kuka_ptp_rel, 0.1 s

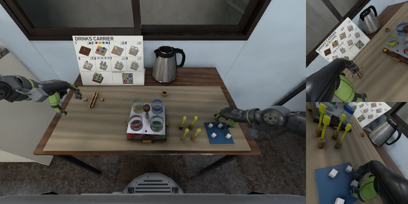R joints 90 85 -121 112 92 -26 -21, 388 -344 33, 0 0 -100, 76 65 0, 21, tips 15 29 125, 24 64 126, 6 65 126, -10 40 66, -22 39 60. L joints 101 91 -94 133 77 -62 30, 381 315 215, 0 0 -100, -97 26 0, 64, tips 15 -7 125, 23 -86 126, 6 -87 126, -10 -40 66, -22 -39 59. Torso joints 384. Base. Head 0 52. Camera 96 0 586, 62 0 -78, 0 -100 0

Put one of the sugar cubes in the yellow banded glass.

R: GRIP(11.2)
R: SET_thumb({thumb_x 0.0, thumb_y 2.1, thumb_z 0.0})
R: SET_index({index_x 0.0, index_y -3.7, index_z 0.0})
R: SET_middle({middle_x 0.0, middle_y -3.2, middle_z 0.0})
L: GRIP(64.4)
